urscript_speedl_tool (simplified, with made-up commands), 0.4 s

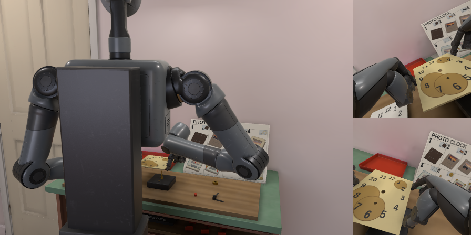R -13 484 1241, -31 94 12, 45 4 89, 52, tips 14 0 123, 28 94 125, 6 43 74, -13 41 66. L -172 485 1298, 34 91 24, -25 33 -91, 0, tips 23 -44 81, 23 -47 124, 6 -44 75, -13 -40 67. Base. Camera 1406, 0 21 98, 100 -1 0

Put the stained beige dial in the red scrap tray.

right: speedl(in_tool([0.167, 0.195, 0.068, 0.02, 0.00, -0.06]), a=5)
right: rq_move(117)
right: set_thumb([0.000, 0.000, 0.000])
right: set_index([0.000, 0.000, 0.000])
right: set_middle([0.000, 0.000, 0.000])
right: set_ring([0.000, 0.000, 0.000])
left: speedl(in_tool([-0.157, -0.198, 0.046, 0.01, -0.02, -0.05]), a=5)
left: rq_move(255)
left: set_thumb([0.000, 0.000, 0.000])
left: set_index([0.000, 0.000, 0.000])
left: set_middle([0.000, 0.000, 0.000])
left: set_ring([0.000, 0.000, 0.000])
set_base([0.000, 0.000, 0.000])
